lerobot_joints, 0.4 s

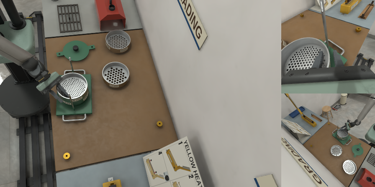R joints -4 35 42 132 22 -38 144, 459 359 97, 62 52 -59, 64 -76 0, 30. Torso joints 505. Base. Camera 1002 479 1149, -42 22 -88, 23 96 13
{"j1.pos": -4.4, "j2.pos": 35.3, "j3.pos": 41.6, "j4.pos": 131.7, "j5.pos": 22.2, "j6.pos": -37.6, "j7.pos": 143.8, "grip.pos": 27, "t1.pos": 504.9, "forward.pos": 0.0, "left.pos": 0.0, "turn_left.pos": 0.0}

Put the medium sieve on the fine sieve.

{"j1.pos": -3.2, "j2.pos": 32.1, "j3.pos": 43.0, "j4.pos": 133.4, "j5.pos": 23.0, "j6.pos": -36.2, "j7.pos": 144.5, "grip.pos": 27, "t1.pos": 504.9, "forward.pos": 0.0, "left.pos": 0.0, "turn_left.pos": 0.0}
